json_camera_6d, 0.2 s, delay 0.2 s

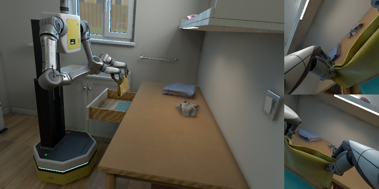R -167 -95 1447, 31 82 49, 95 -27 -16, 2, tips 16 34 135, 25 52 135, 9 54 136, -12 51 132. L -142 -160 1637, 31 76 57, -95 28 14, 1, tips 16 -36 135, 26 -53 135, 2 -53 136, -12 -50 131. Base. Camera 1363, 8 -94 -33
{"right": {"position": [-0.167, -0.095, 1.447], "rotation": [-0.002, -0.511, 0.860, 0.950, -0.269, -0.158], "gripper": 0.002, "thumb": [0.016, 0.034, 0.135], "index": [0.025, 0.052, 0.135], "middle": [0.009, 0.054, 0.136], "ring": [-0.012, 0.051, 0.132]}, "left": {"position": [-0.142, -0.160, 1.637], "rotation": [0.054, 0.580, -0.813, -0.950, 0.280, 0.137], "gripper": 0.001, "thumb": [0.016, -0.036, 0.135], "index": [0.026, -0.053, 0.135], "middle": [0.002, -0.053, 0.136], "ring": [-0.012, -0.050, 0.131]}, "base": [0.000, 0.000, 0.000]}

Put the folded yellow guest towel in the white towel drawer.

{"right": {"position": [-0.204, -0.100, 1.467], "rotation": [0.013, -0.520, 0.854, 0.969, -0.206, -0.140], "gripper": 0.000, "thumb": [0.021, 0.074, 0.118], "index": [0.020, 0.034, 0.126], "middle": [0.005, 0.041, 0.130], "ring": [-0.012, 0.051, 0.132]}, "left": {"position": [-0.177, -0.166, 1.660], "rotation": [0.033, 0.590, -0.807, -0.969, 0.216, 0.119], "gripper": 0.000, "thumb": [0.021, -0.074, 0.118], "index": [0.020, -0.035, 0.127], "middle": [0.006, -0.041, 0.130], "ring": [-0.011, -0.052, 0.131]}, "base": [0.000, 0.000, 0.000]}
